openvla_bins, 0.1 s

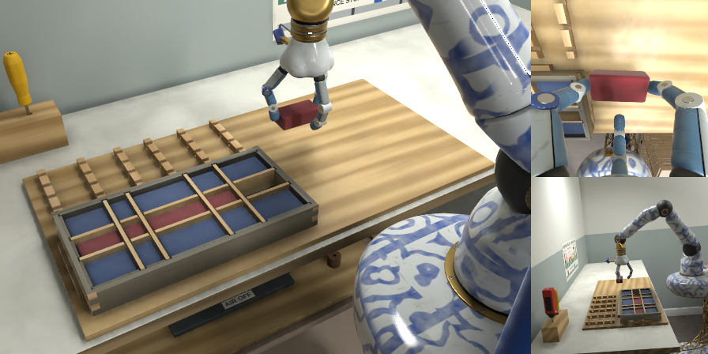R 70 -113 1009, 0 79 61, 100 0 1, 74, tips 0 -52 146, 42 26 146, -30 17 145. Base. Camera 1427, 0 -80 -60

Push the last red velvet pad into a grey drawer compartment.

119 140 112 128 128 128 125 128 128 128 128 128 128 128 128 128 128 128 128
